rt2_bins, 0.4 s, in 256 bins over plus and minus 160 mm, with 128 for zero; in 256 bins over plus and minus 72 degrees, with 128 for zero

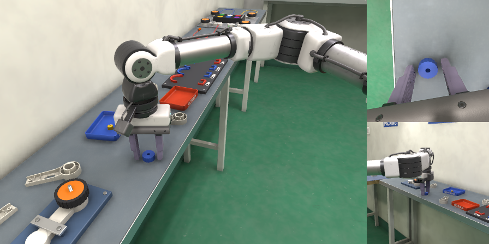R 758 -105 15, 0 0 -100, 99 13 0, 42. Camera 585 345 424, 16 -81 -56, -99 -17 -3

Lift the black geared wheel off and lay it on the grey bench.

0 130 131 146 128 128 128 157
